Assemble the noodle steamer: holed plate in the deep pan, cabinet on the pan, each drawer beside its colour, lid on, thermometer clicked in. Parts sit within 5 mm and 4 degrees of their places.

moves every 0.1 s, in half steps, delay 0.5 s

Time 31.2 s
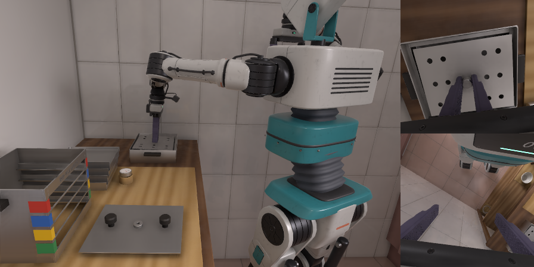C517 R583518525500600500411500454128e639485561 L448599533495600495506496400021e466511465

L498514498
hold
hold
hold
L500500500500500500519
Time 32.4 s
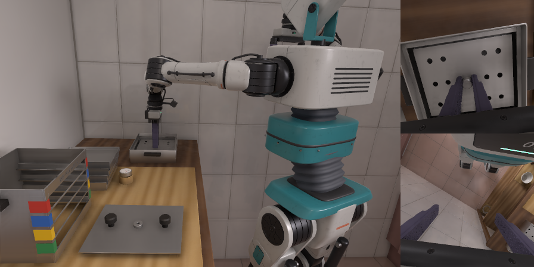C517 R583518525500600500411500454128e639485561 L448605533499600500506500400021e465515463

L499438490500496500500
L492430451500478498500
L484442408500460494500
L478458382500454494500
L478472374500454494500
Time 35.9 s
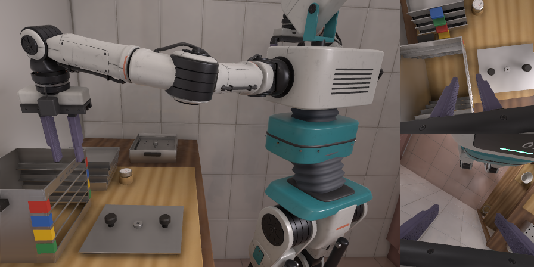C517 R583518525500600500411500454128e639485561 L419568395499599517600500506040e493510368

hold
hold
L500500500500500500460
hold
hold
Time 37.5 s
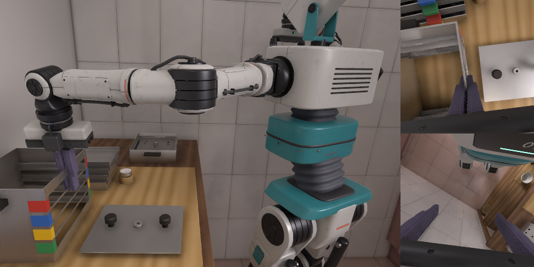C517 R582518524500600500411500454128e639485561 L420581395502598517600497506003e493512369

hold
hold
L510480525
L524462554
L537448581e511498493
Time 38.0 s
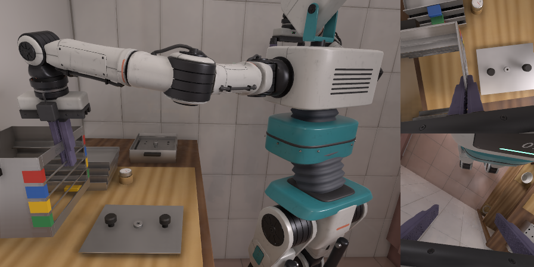C517 R583518525500600500411500454128e639485561 L420565395501598517600498506003e492509369

L544444596500502506500e502500498
L545448606500502506500
L547454610e489484509
L549464616501502506500e481480516
L546472620e470488526
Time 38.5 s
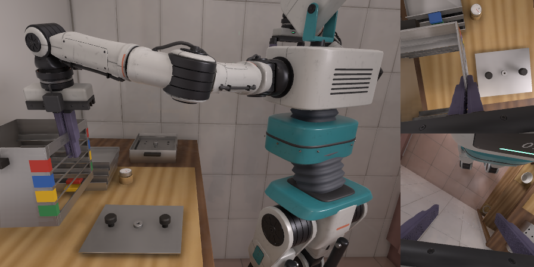C517 R582518525500600500411500454128e639485561 L423560403501599517600498507003e493508369

L544480620500502506500
L542486622
L542490622
L542496622
L540498622501502506500
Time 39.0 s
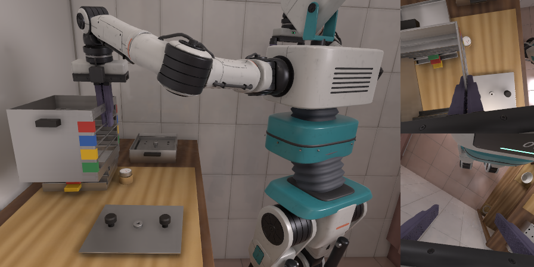C517 R582518525500600500411500454128e639485561 L436549433499599515600500507003e487505374

L540500622500502506500
L540502620
Re498500500 L540504620501502506500e458526615
L540504620e470520620
L540504620e480518625
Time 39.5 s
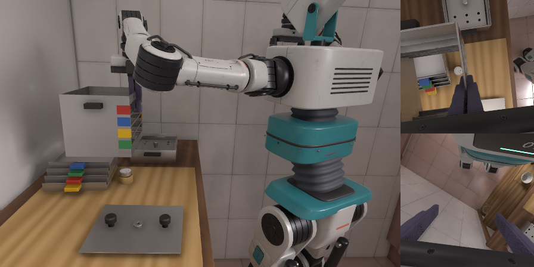C517 R583518525500600500411500454128e639485561 L448547466499599514600500507003e470508393

L542510620500500506500e490506622
L540510620e500488616
L538510618499502508500e509484611
L535514611
L529514591
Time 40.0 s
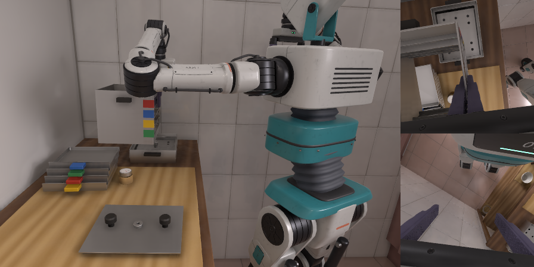C517 R582518525500600500411500454128e639485561 L459549499498599514600501506003e459516426

L521510566501500508500
L509504533
hold
hold
hold
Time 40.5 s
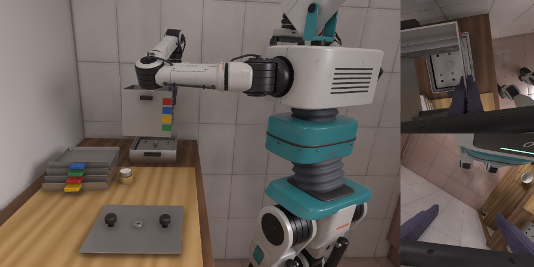C517 R583518525500600500411500454128e639485561 L470554531497599512600502506003e462515456

L498494498497500508500
hold
L498512498499500508500
L498546498
L498558498498500506500
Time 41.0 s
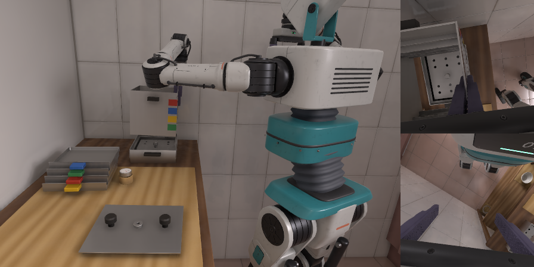C517 R582518525500600500411500454128e639485561 L472556538496599513600503506003e463515459

L498542498
L498520498
L500512498
L504506502
L509500509
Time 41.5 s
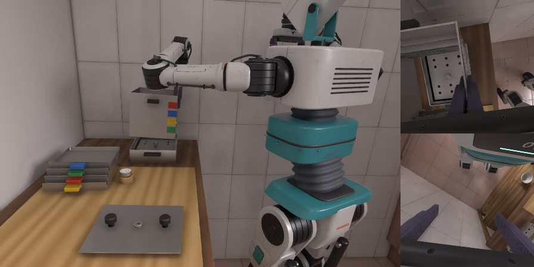C517 R583518525500600500411500454128e639485561 L472563537494599513600505506003e463519458

L509496511
L504496504
L498498498504500500500
L496500496506500497500
L495500494506500497500
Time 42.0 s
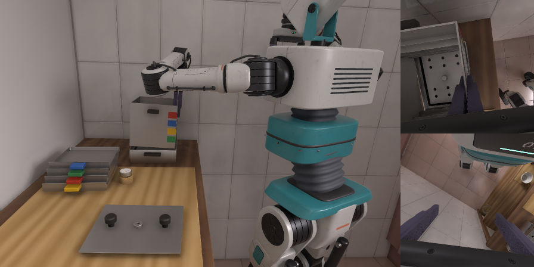C517 R582518525500600500411500454128e639485561 L472570538494599512600505506003e463521459

L497500494504500498500
L497506494502500500500
L497512494
L497510494
L498502498
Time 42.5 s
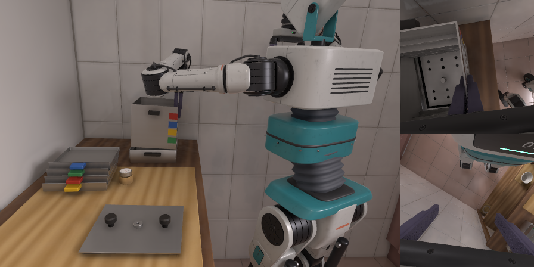C517 R582518525500600500411500454128e639485561 L472571538496599514600503506003e463522456

hold
hold
L498502498500500500540
L498502498500500500540
L500502498498500500540
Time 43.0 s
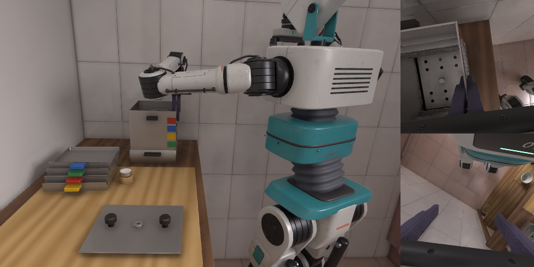C517 R583518525500600500411500454128e639485561 L471574537499599517600500506003e462523453

L498502500498500500540
L500502500498500500540
L502502498500500500540
L500500498500500500527
hold
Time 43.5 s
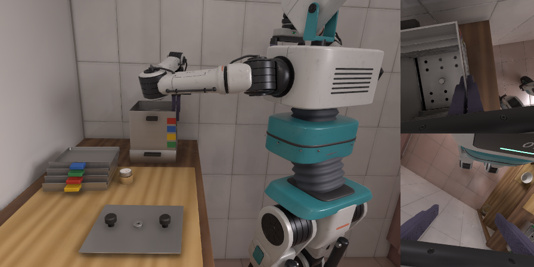C517 R583518525500600500411500454128e639485561 L471574537499598517600500506003e462523453

hold
hold
L500494500
L500466500
L500432500
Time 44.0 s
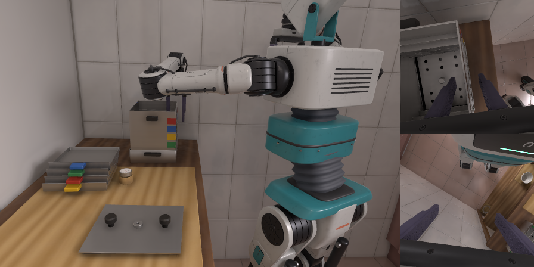C517 R583518525500600500411500454128e639485561 L471574537499599517600500506070e462523453

L500402500
L493388491
L464412455496498500500e492456479
L437450418494498500500e485464435
L420482399494498500500e483480414
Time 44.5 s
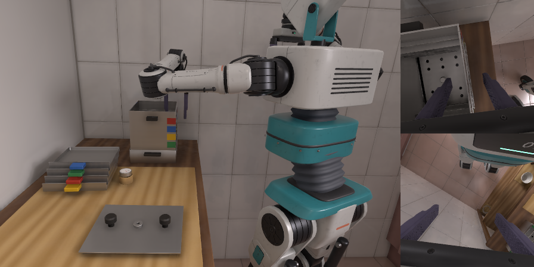C517 R583518525500600500411500454128e639485561 L471566537499599517600500506070e462521454

L416500395494498500500
L418510397494500500500
L418520399494500500500
L418528401494498500500
L418534403494498500500
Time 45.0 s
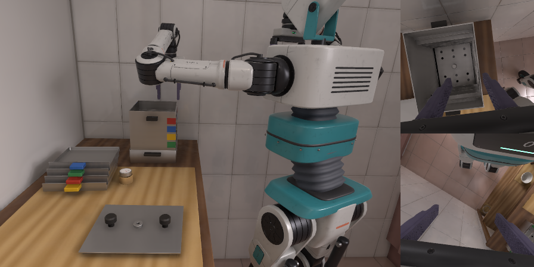C517 R583518525500600500411500454128e639485561 L459547522499599514600500507070e459511444

L418542405494498500500
L419548407494498501500
L419554409
L421558411496498502500
L423562415494498500500
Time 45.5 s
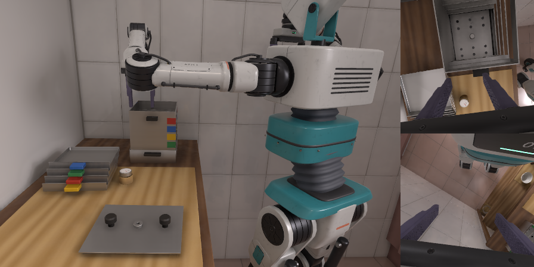C517 R583518525500600500411500454128e639485561 L436553494500600509600499508070e460513421

L423564417494500500500
L424568419494500501500
L428570424494498501500
L443562439496498502500
L459548458496498502500
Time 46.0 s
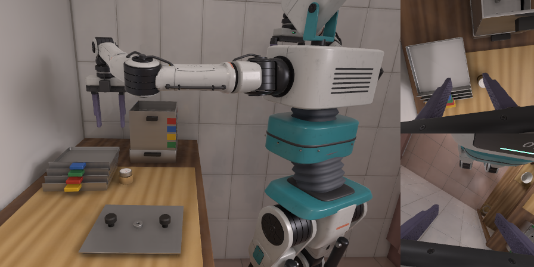C517 R583518525500600500411500454128e639485561 L415568469500600505600499510070e462514410

L480526480
hold
hold
hold
hold
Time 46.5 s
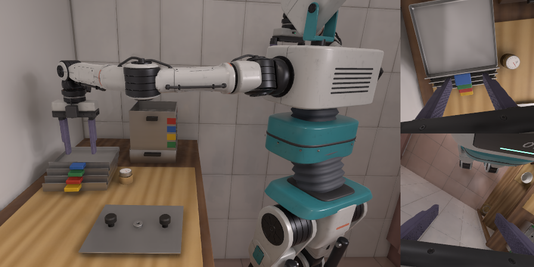C517 R583518525500600500411500454128e639485561 L398585451501600501599499511070e462517412

hold
L496520500
L494540500
L496542500
L498532500
L500518500
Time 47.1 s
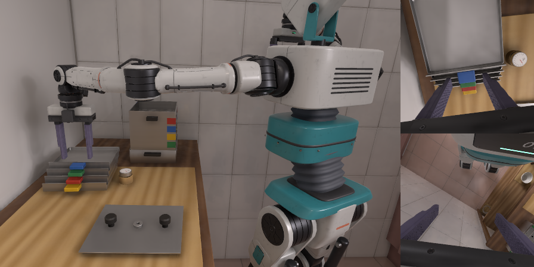C517 R583518525500600500411500454128e639485561 L397586450500600500599500511070e462517412

L502506500
hold
hold
L500500500500500500460
L500500500500500500460
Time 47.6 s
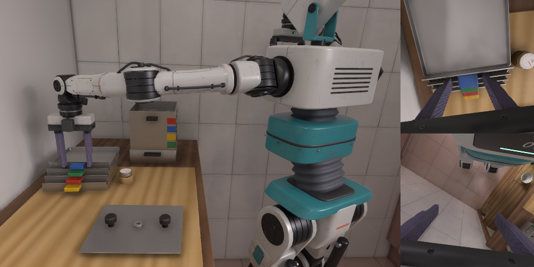C517 R583518525500600500411500454128e639485561 L396595450500600500599500511070e461519414

L500500500500500500460
L500500500500500500460
L500500500500500500460
L500500500500500500490
L500494500500500500490
L500468500500500500490
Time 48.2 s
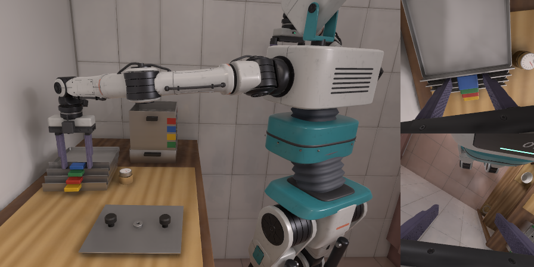C517 R583518525500600500411500454128e639485561 L396595450500600500599500511057e461519414

L504440500500496500500
L530432502502478500500
L558442503502460500500
L576458500502450500500
L586472501502446498500
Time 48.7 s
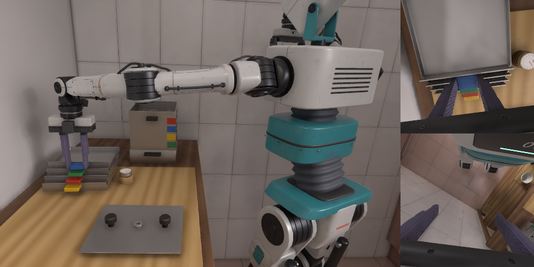C517 R582518525500600500411500454128e639485561 L396593450500600499599500511043e461519414

L592480504502444498500
L594482504502444498500
L600482506502444498500e528488452
L604480509502446496500
L609476513502446498500
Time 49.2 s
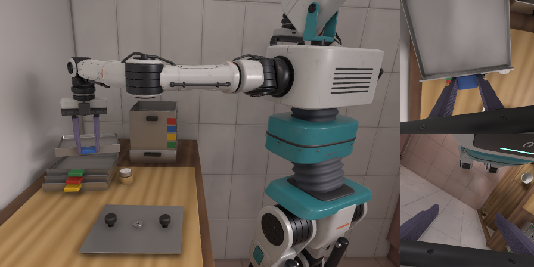C517 R583518525500600500411500454128e639485561 L412579450499600499589501546043e467512399

L615470516502446498500
L619462520502448498500
L618456526502452498500
L616452532502458498500
L614448534502462498500
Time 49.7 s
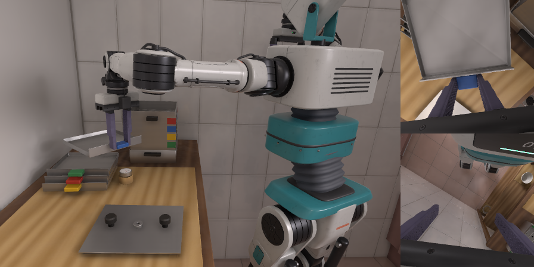C517 R583518525500600500411500454128e639485561 L439574452499600499553501585043e475508386

L611446539500468498500
L609444543500472498500
L606444547500478498500
L606446551502482498500
Re500500500 L606450557502488498500e447508660
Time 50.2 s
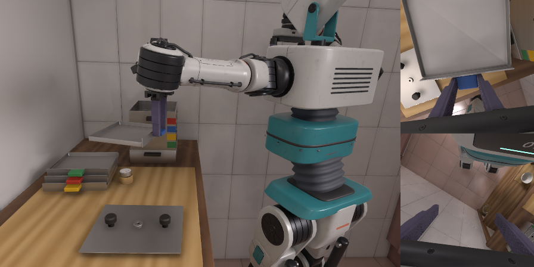C517 R583518525500600500411500454128e639485561 L471562459499600500512500599043e476507385

L605456565e466478670
L604468573500502498500e489446662
L604482579500506498500e508426641
L595502586500508498500e526420623
L585524591500510498500e537428607
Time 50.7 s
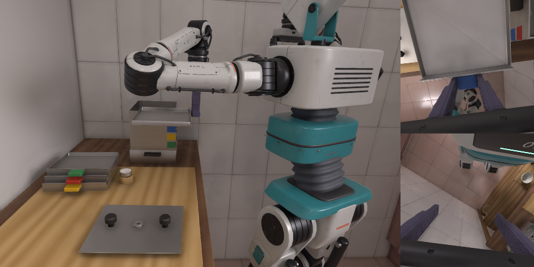C517 R583518525500600500411500454128e639485561 L499548472499600501491499600043e461512415

L564548596502510500500e538462599
L546566598502508500500
L526574600502506498500
L509574603502506500500
L495570606
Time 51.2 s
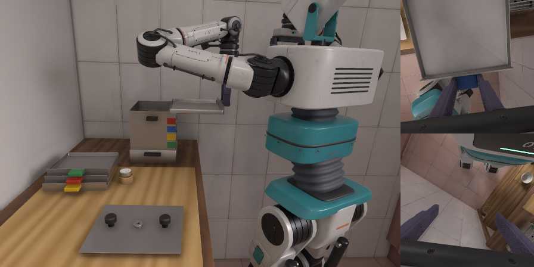C517 R583518525500600500411500454128e639485561 L525546493500600499496501600043e464494453

L485564603
L481550587
L482534567
L489518537
hold
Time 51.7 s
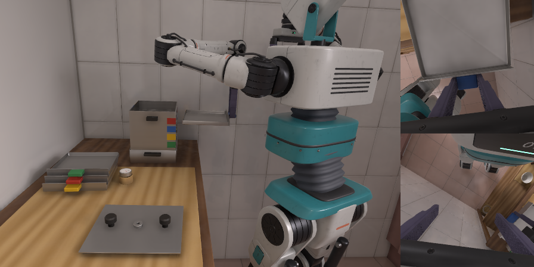C517 R583518525500600500411500454128e639485561 L531565520501600499502501600043e471501474

hold
L500498502
L498498502
L484498501502500502500
L470498498504500502500
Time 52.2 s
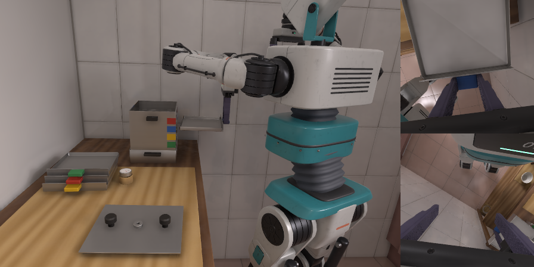C517 R583518525500600500411500454128e639485561 L527573534501600500502500600043e475505480

L471498492
L477498486502498502500
L477498492
L470498502498494504500
L457500510498490502500
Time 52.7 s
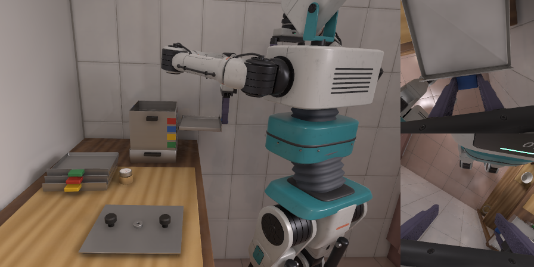C517 R583518525500600500411500454128e639485561 L524573534500600502501498600043e473505477

L447502516500488502500
L433502514500488502500
L421502509500490502500e484496471
L409502503
L402502498
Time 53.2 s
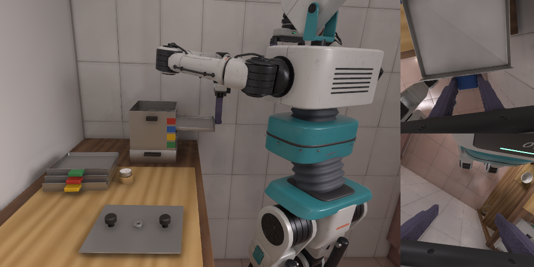C517 R583518525500600500411500454128e639485561 L516573534500600502499498600043e470506473

L402504494
L410502495
L430500496
L450500498
L470500498
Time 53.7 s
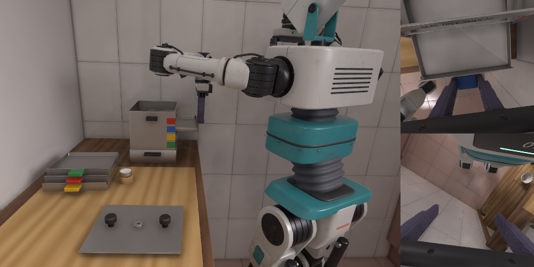C517 R583518525500600500411500454128e639485561 L493574536500600502492498600043e466507464

L484500499
hold
L496500500
hold
hold
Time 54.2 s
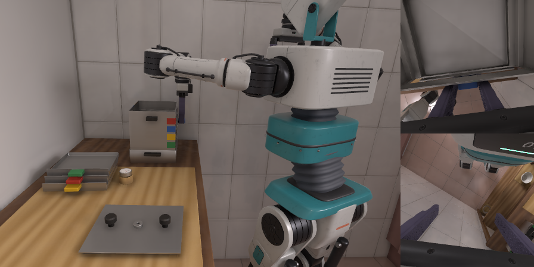C517 R583518525500600500411500454128e639485561 L476575534500600502493498600043e463508459

L498502500498500502500
L500502498496500500500
L498502498
L494500500
hold
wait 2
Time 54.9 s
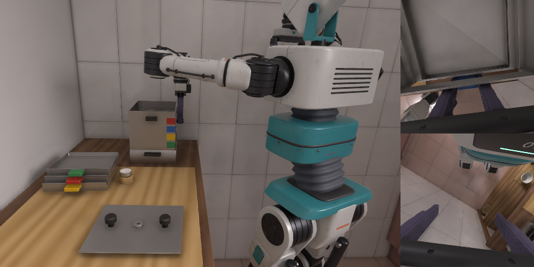C517 R583518525500600500411500454128e639485561 L475575534500600500493500600043e464508460

L498502500500500500527
hold
hold
hold
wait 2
L518498501
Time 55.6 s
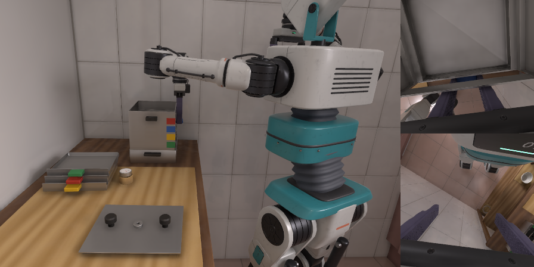C517 R583518525500600500411500454128e639485561 L475575534500600500493500600043e464508460

L548498502
L567496486500510500500
L568496449500526500500
L547496414500540500500
L515498389498546500500e476500408
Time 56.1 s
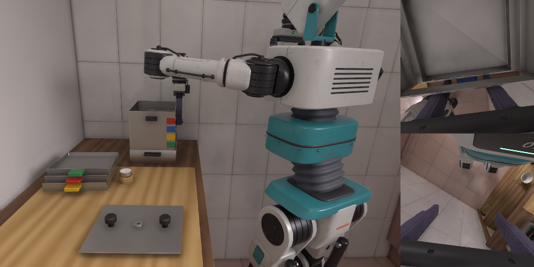C517 R583518525500600500411500454128e639485561 L475575534500600500493500600070e464508460

L484500380498546498500e479498386
L464504379498544498500
L447506383498540498500
L433506392498538500500
L420510401498538500500
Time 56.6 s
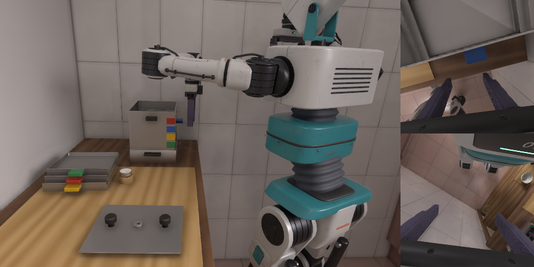C517 R583518525500600500411500454128e639485561 L489574521499600501515499599070e460508448

L411512408498536500500
L402512418498534500500
L398514427498534500500
L393514433500534502500
L391514437500534502500
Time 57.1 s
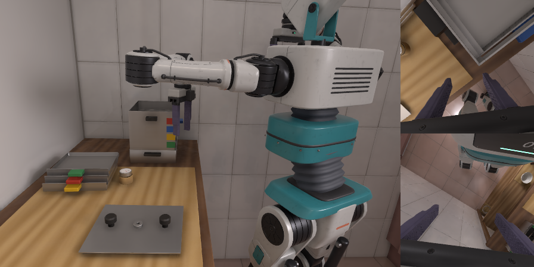C517 R583518525500600500411500454128e639485561 L478575493500600501548499588070e460510420

L389516441498534502500
L388518445500534502500
L388520447500534502500
L386520448500534502500
L385522454500536502500
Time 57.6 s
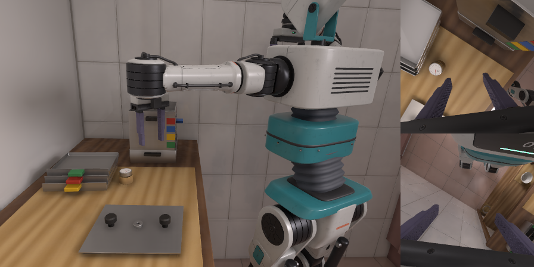C517 R583518525500600500411500454128e639485561 L449579469501600501576499565070e468513395

L387526457500538502500
L401528462500538502500
L424526472500532504500
L451518484500522504500
L478508494
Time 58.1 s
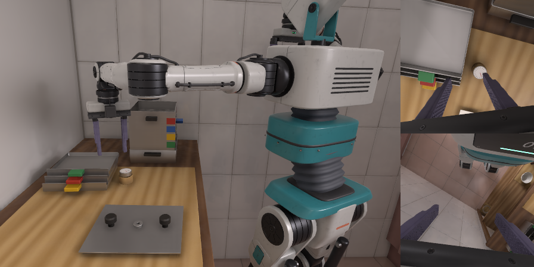C517 R583518525500600500411500454128e639485561 L418584453501600500593499538070e467513399

hold
hold
hold
hold
L500500502
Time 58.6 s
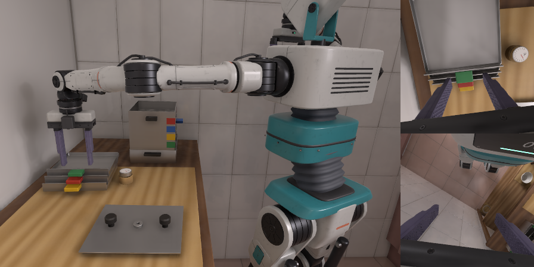C517 R583518525500600500411500454128e639485561 L398590445501600500599499511070e463515409

L500500504
hold
hold
hold
L498520498
L496540498
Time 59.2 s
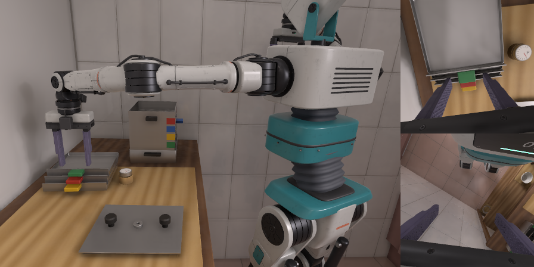C517 R583518525500600500411500454128e639485561 L397590445500600500599500511070e463515409

L496542498
L498532500500502500500
L500518500
hold
hold
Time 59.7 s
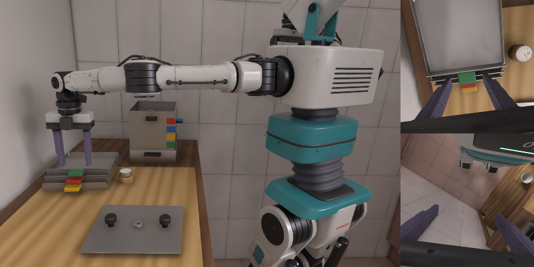C517 R583518525500600500411500454128e639485561 L397593445500600500599500511070e462515410

hold
hold
hold
hold
hold
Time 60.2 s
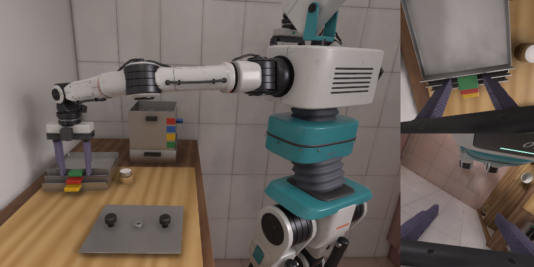C517 R583518525500600500411500454128e639485561 L397599445500600500599500510070e462516411

L500500500500500500460
L500500500500500500460
L500500500500500500460
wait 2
L500500500500500500460
L500500500500500500490
L500500500500500500490
L500482500500500500490
L500450500
L516432503502488500500
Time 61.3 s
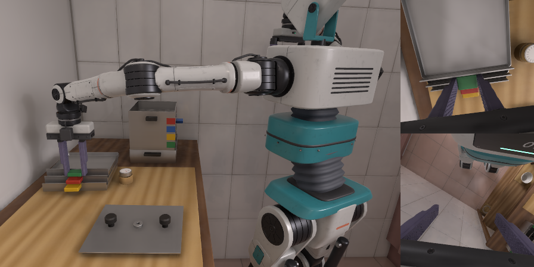C517 R583518525500600500411500454128e639485561 L397599445500600500599500510043e462516411

L544434508502466500500
L565450509500450500500
L579466513502446498500
L585478515502446498500
L589484515502444498500
L595484516502444498500
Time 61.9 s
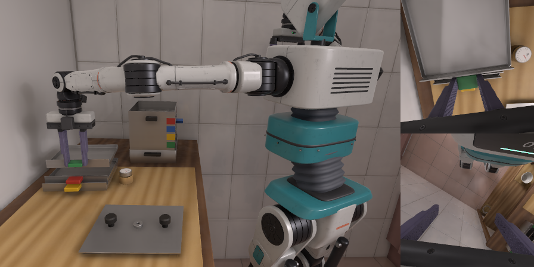C517 R583518525500600500411500454128e639485561 L401587446500600499597501522043e464514405

L599484516502444498500e523500460
L603478521502444498500e521504468
L608472525502444498500e520504474
L612462527502446498500
L612450529502450496500
